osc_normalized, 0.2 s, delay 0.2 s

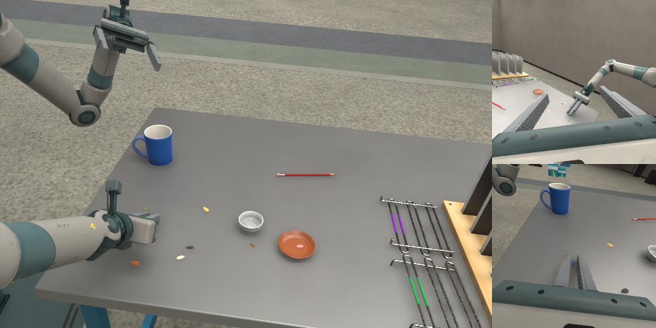R 549 -80 17, 19 79 -58, 97 -23 0, 15. L 471 207 303, 37 -93 -9, -84 -37 38, 128. Camera 736 -791 703, 4 81 -58, 100 -1 6

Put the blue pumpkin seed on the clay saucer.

[-0.003, 0.002, 0.000, 0.000, 0.000, 0.000, 0.81, 0.000, 0.000, 0.000, 0.000, 0.000, 0.000, -1.00]
